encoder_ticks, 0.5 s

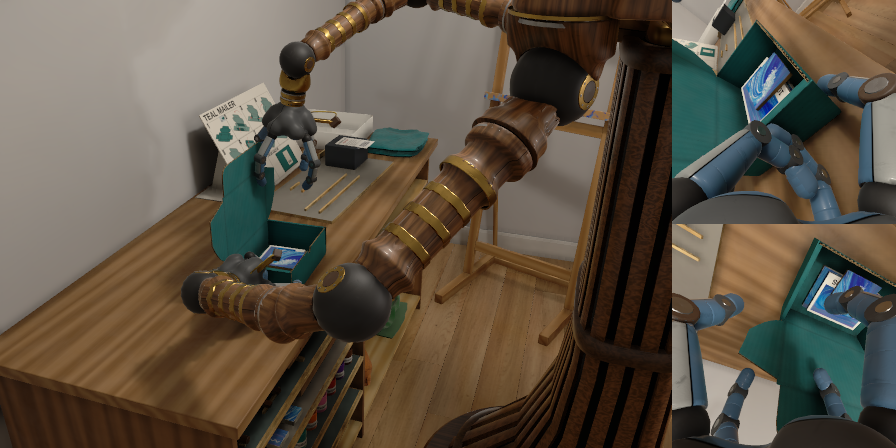R joints 34 100 -108 104 86 -67 -1, 706 -108 211, 16 0 -99, 31 95 5, 130, tips 0 -74 179, 75 0 179, 0 75 179, -75 0 179. L joints 61 58 -107 82 132 -56 -7, 644 127 45, -1 -91 -41, -100 1 1, 154, tips 0 66 181, -28 0 107, 0 -108 176, 16 0 138. Torso joints 344. Base. Camera 46 1281 803, 32 -84 -43, -94 -35 0
2436,3184,824,3234,3029,1284,2040,130,0,-74,179,75,0,179,0,75,179,-75,0,179,2745,2706,836,2978,3547,1409,1973,154,0,66,181,-28,0,107,0,-108,176,16,0,138,344,0,0,2048

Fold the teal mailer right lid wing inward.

2426,3162,807,3255,2981,1300,2289,130,0,-75,179,75,0,179,0,75,178,-75,0,178,2745,2706,836,2977,3548,1408,1972,140,0,55,179,-26,0,114,0,-89,181,23,0,125,344,0,0,2048
